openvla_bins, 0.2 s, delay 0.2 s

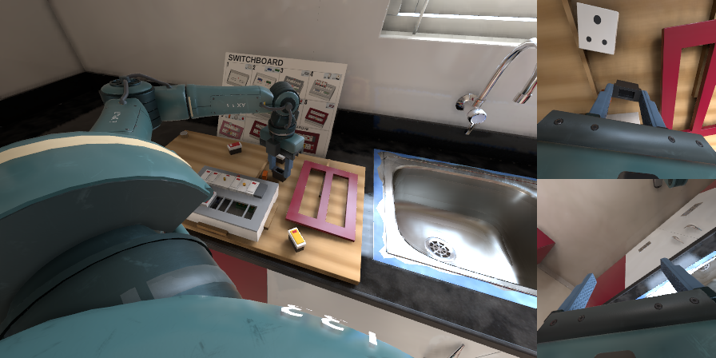R 635 287 -60, 0 73 69, -68 -51 53, 110. L 33 -29 633, 0 73 69, 77 44 -46, 44. Base. Head 47 43. Camera 468, 0 -73 -69

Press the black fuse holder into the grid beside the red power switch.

128 128 128 128 128 128 255 115 121 107 127 146 145 76 128 128 128 128 128
